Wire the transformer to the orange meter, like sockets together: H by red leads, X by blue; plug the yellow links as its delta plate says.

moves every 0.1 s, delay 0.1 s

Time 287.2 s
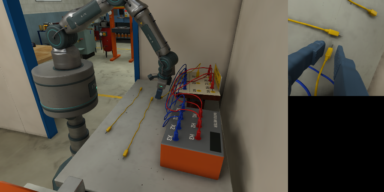C528 R520624492488590542525462589026e469492483

R503507501
R502504501
R501501501
hold
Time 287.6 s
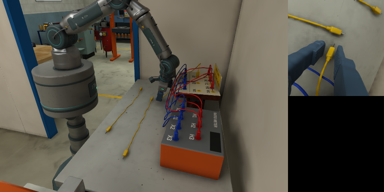C528 R521627492487590542525461589026e471496483

R499499501
hold
R499498501500500500474
hold
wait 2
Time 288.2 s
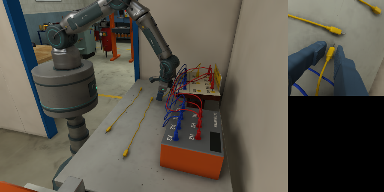C528 R521627492487590542525461589014e471496483

hold
hold
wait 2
R495491500
R490481500
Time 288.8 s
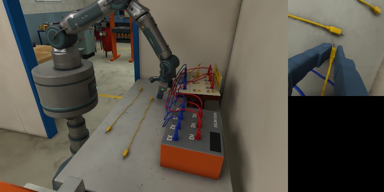C528 R521627492487590543525461589011e471496483

R488467500
R488457500
R495446497
R504440495
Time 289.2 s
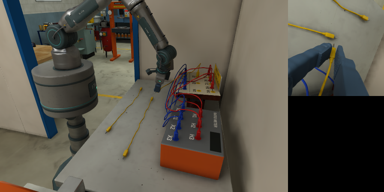C528 R517613492488590542525462589011e466486484

R515439494
R524441493500500500500
R532445491496500498500
R538447489492500495500
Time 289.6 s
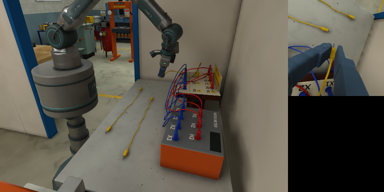C528 R524589489488590542525462589011e458476485

R540449489489501493500
R542451488487502491500
R544457485486503489500
R549464483485504487500
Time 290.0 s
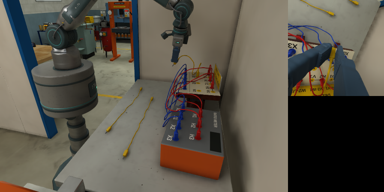C528 R541568483498596526523475594011e456472489

R555475482485506486500
R560486481485506485500
R563497480487506485500
R561504481488507485500
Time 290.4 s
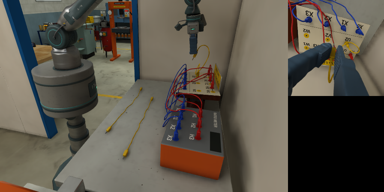C528 R564559475517598505527490596011e460476492

R549512485491506487500
R535517490493504490500
R520517494496502493500
R510516497498502496500
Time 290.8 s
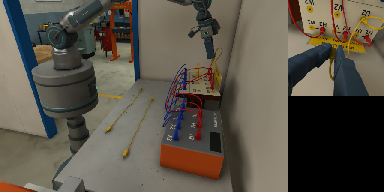C528 R583564469531595492534497594011e469488492

R503512499499501498500
R500508500
R499504501
hold
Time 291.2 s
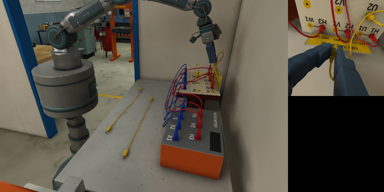C528 R585569468533594491535497594011e471491492

hold
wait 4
R497499501
hold
R498498501
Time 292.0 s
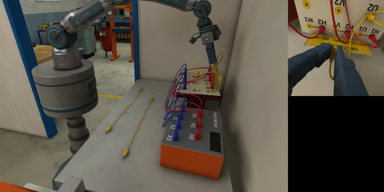C528 R584570468533594491535497594011e471491492

hold
hold
R496513501
R494527501
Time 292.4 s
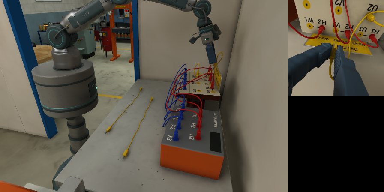C528 R584570468533594491535497594011e471491492

R494534502
R495530502
R495522502
R496515501
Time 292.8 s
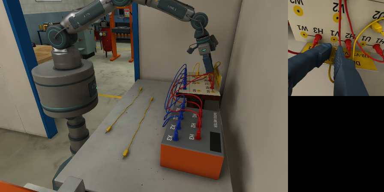C528 R583582468533594491535497594011e472493492

hold
R498502501
hold
hold
R498500501498500495500
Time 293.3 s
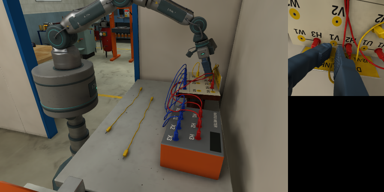C528 R582586468533594491535497594011e472494492

R497502500498500491500
R498502500498500492500
R501503500
R504504500
